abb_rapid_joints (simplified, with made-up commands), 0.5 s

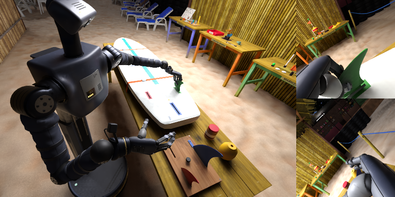R joints 13 13 -2 132 -127 62 -111, 488 -69 453, 15 98 -10, 99 -15 -1, 96, tips 15 -12 123, 21 106 124, 4 106 125, -13 107 122, -28 104 102. L joints -28 60 31 74 79 -32 0, 428 710 184, 32 -8 -94, -81 -54 -23, 1, tips 16 -39 124, 21 -55 126, 4 -54 125, -13 -50 122, -28 -50 109. Torso joints 785. Base. Camera 555 -428 895, -25 73 -64, 91 40 9
T_ROB_R: MoveAbsJ [13.1,13.3,-2.1,132.4,-126.7,62.2,-110.9], v10, fine, tool0;
T_ROB_R: g_MoveTo 96.0;
T_ROB_R: Set_thumb [14.9,-12.0,123.1];
T_ROB_R: Set_index [21.1,105.6,124.2];
T_ROB_R: Set_middle [3.9,106.3,125.3];
T_ROB_R: Set_ring [-12.5,106.7,121.6];
T_ROB_R: Set_little [-28.1,104.4,102.2];
T_ROB_L: MoveAbsJ [-27.7,60.4,31.1,74.4,78.6,-32.3,0.1], v10, fine, tool0;
T_ROB_L: g_MoveTo 1.0;
T_ROB_L: Set_thumb [15.6,-38.6,124.5];
T_ROB_L: Set_index [21.0,-55.5,126.4];
T_ROB_L: Set_middle [4.5,-53.9,124.8];
T_ROB_L: Set_ring [-12.5,-50.4,121.9];
T_ROB_L: Set_little [-27.9,-50.1,109.4];
Set_torso [784.8];
Set_base [0.0,0.0,0.0];

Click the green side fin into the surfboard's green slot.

T_ROB_R: MoveAbsJ [13.0,13.3,-2.0,132.4,-126.7,62.2,-110.9], v10, fine, tool0;
T_ROB_L: MoveAbsJ [-27.8,60.5,29.0,75.2,77.3,-30.2,2.6], v30, fine, tool0;
T_ROB_L: g_MoveTo 0.0;
T_ROB_L: Set_thumb [15.6,-53.6,119.5];
T_ROB_L: Set_index [20.1,-42.8,121.6];
T_ROB_L: Set_middle [4.7,-50.4,123.1];
T_ROB_L: Set_ring [-12.0,-47.1,120.4];
T_ROB_L: Set_little [-27.6,-50.9,109.4];
